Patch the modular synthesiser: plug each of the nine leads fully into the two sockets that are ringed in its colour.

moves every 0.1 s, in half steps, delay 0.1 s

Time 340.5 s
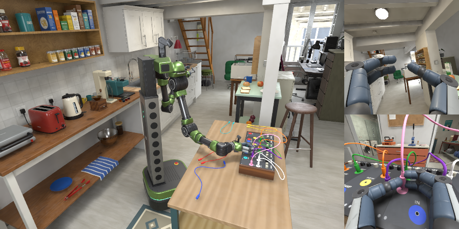C523 R631696551598507483484491402002t500493625i512512631m488512631e525689613 L550606838549449571587522456021t500520630i512482631m488482631e477694755

hold
hold
hold
R500512496
R500516496
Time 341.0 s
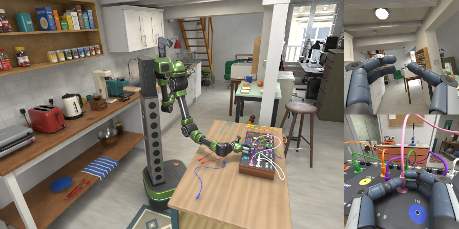C523 R632697551598507483484491402002t500493625i512512631m488512631e525689613 L550606838549449571587522456021t500520630i512482631m488482631e477694755

R498520498
R496524498
R496528498
R496532498
R496536498
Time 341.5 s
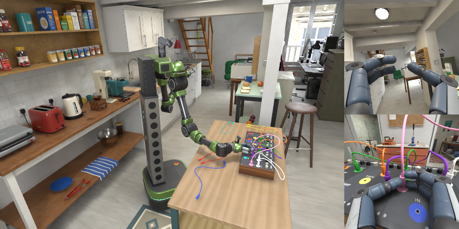C523 R631697551598506483484491402002t500493625i512512631m488512631e525689613 L549606839549449571587522456021t500520630i512482631m488482631e477694755

R496534498
R496538498
R496542498
R496548498
R502506494500500500500
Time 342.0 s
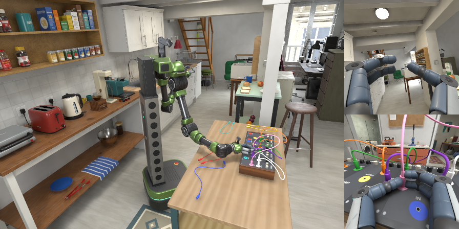C523 R631698551598505483484490402002t500493625i512512631m488512631e526688612 L549606839548449571587522456021t500520630i512482631m488482631e477694755

hold
R500506496502500500500
hold
hold
hold
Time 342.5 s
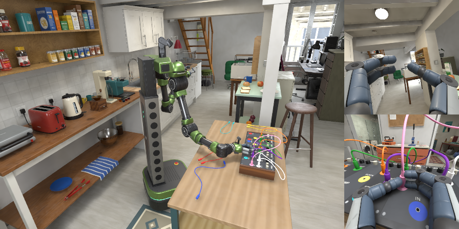C523 R632698550598506483484490402002t500493625i512512631m488512631e525689612 L550606838549449571587522456021t500520630i512482631m488482631e477694755

hold
hold
R500502498
hold
hold
